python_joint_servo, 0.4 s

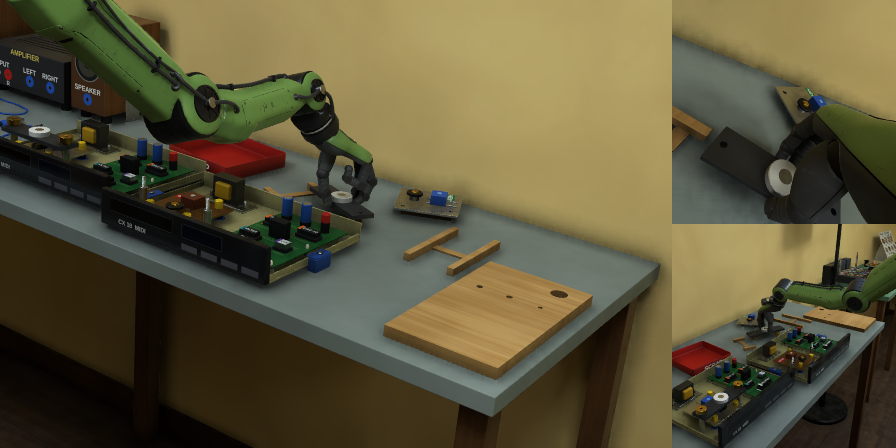R joints 34 26 53 -59 37, 619 -471 22, -1 0 -100, 69 -73 0, 36, tips 15 21 124, 24 73 125, 7 73 125, -10 43 56. Torso joints 749. Base. Camera -1130 -915 682, 90 23 -37, 28 -96 8
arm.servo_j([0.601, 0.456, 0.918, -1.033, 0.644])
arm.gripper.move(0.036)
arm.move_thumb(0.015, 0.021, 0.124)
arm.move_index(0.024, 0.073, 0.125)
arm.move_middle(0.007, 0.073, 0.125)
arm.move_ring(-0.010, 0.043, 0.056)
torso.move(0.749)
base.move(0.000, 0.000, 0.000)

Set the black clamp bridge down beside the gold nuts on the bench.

arm.servo_j([0.607, 0.451, 0.873, -0.990, 0.632])
arm.gripper.move(0.022)
arm.move_thumb(0.017, 0.046, 0.118)
arm.move_index(0.022, 0.061, 0.122)
arm.move_middle(0.006, 0.061, 0.121)
